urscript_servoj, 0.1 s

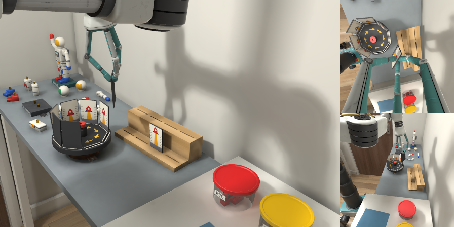R joints 83 13 -89 100 73 -93 131, 567 80 242, 17 -5 -98, 70 -70 15, 0, tips 0 -8 199, 5 3 199, -3 3 200. Torso joints 474. Base. Camera 28 -644 583, 65 61 -45, 69 -72 4
servoj([1.4467, 0.2185, -1.5480, 1.7454, 1.2746, -1.6290, 2.2933])
rq_move(255)
set_thumb([0.000, -0.008, 0.199])
set_index([0.005, 0.003, 0.199])
set_middle([-0.003, 0.003, 0.200])
set_torso([0.474])
set_base([0.000, 0.000, 0.0000])

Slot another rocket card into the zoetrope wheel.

servoj([1.4195, 0.1559, -1.5565, 1.6826, 1.3414, -1.6901, 2.4571])
rq_move(229)
set_thumb([0.000, 0.009, 0.193])
set_index([-0.015, -0.008, 0.189])
set_middle([0.018, -0.011, 0.188])
